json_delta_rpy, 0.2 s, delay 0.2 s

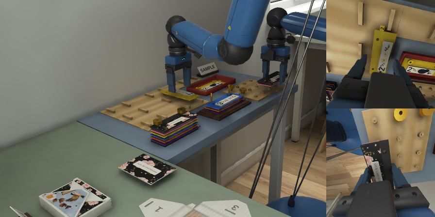R 269 -179 52, 0 0 -100, 100 1 0, 57. L 508 92 49, -1 0 -100, 0 -100 0, 74. Base. Camera -392 1066 504, 66 -65 -38, -71 -70 -6

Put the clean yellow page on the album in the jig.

{"right": {"grip": 0.56}, "left": {"position": {"x": 0.2, "y": -0.1, "z": -10.2}}}
